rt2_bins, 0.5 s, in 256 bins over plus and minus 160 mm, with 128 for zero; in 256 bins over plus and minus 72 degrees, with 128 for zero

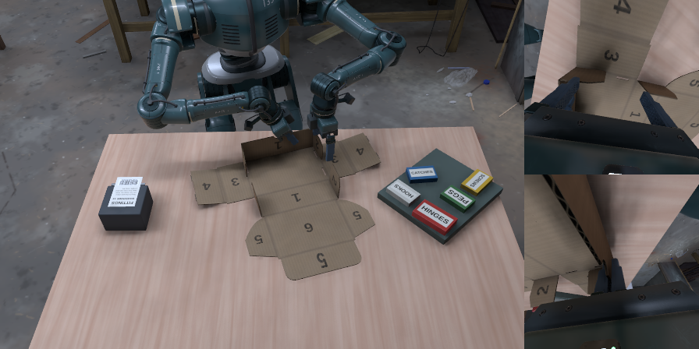R 377 54 830, 1 48 -88, -100 1 0, 3. L 464 118 870, 0 0 -100, 100 -1 0, 109. Base. Camera 1498 -275 1896, -68 13 -72, 25 96 -6

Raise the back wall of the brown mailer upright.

0 128 128 127 128 128 128 254 145 127 142 128 128 127 0 128 128 128
